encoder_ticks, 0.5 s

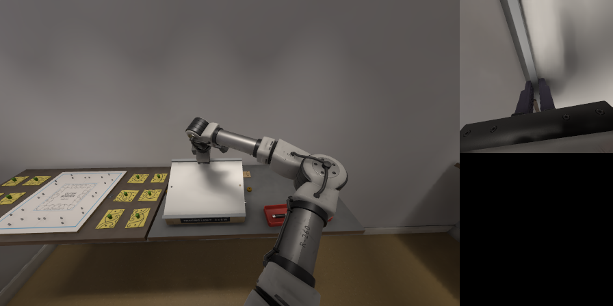R joints 40 104 -83 103 -101 80 -27, 827 113 188, 49 2 -87, -87 -4 -49, 12. Torso joints 627. Base. Camera 259 1 589, 84 1 -54, 1 -100 0
2507,3231,1108,3217,901,2956,1740,12,627,0,0,2048

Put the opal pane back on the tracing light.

2408,3179,1057,3013,1005,3011,1608,0,627,0,0,2048
